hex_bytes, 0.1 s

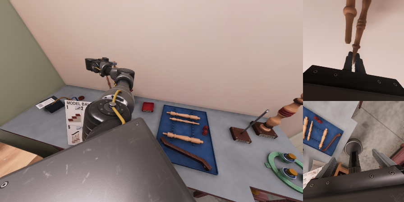R 395 193 20, 0 100 0, 50 0 -87, 110. L -317 346 860, 47 30 83, -84 -13 52, 9. Base. Head 60 42. Camera 758, 0 67 74, 100 0 0

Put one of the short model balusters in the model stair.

8008008008008008000008AC86F7997FC7F0790FFF800800800800800
